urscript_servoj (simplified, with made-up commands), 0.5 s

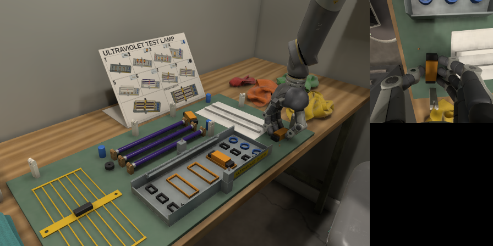R joints 41 39 -13 107 8 40 -60, 402 -413 41, 5 -1 -100, 96 -28 5, 30, tips 0 -28 176, 30 24 179, 0 25 178, -30 25 178. Torso joints 800. Base. Camera 170 484 565, 51 -70 -50, -81 -59 1
servoj([0.7104, 0.6734, -0.2279, 1.8720, 0.1342, 0.6908, -1.0436])
rq_move(205)
set_thumb([0.000, -0.028, 0.176])
set_index([0.030, 0.024, 0.179])
set_middle([0.000, 0.025, 0.178])
set_ring([-0.030, 0.025, 0.178])
set_torso([0.800])
set_base([0.000, 0.000, 0.0000])

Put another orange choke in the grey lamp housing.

servoj([0.7115, 0.6733, -0.2273, 1.8724, 0.1351, 0.6894, -1.0441])
rq_move(243)
set_thumb([0.000, 0.000, 0.165])
set_index([0.030, 0.007, 0.173])
set_middle([0.000, 0.008, 0.174])
set_ring([-0.030, 0.009, 0.174])
set_base([0.000, 0.000, -0.0001])
